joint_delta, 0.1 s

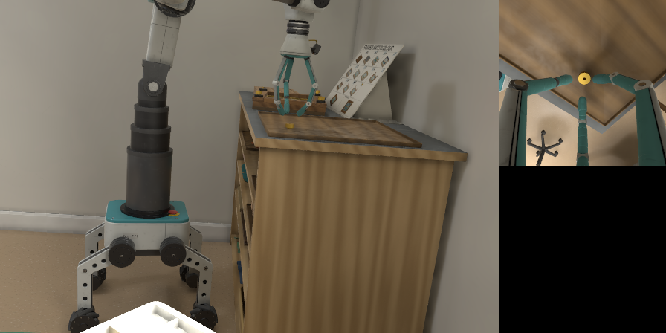R joints 79 101 -77 113 -89 85 -77, 355 -486 855, 0 0 -100, -3 -100 0, 39, tips 0 -26 200, 23 13 199, -23 13 200. Torso joints 268. Base. Camera -66 -1785 1016, 23 94 -23, 97 -22 8

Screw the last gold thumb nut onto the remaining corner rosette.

R499499493501493491498499t500500500i500500500m500500500 B500500500
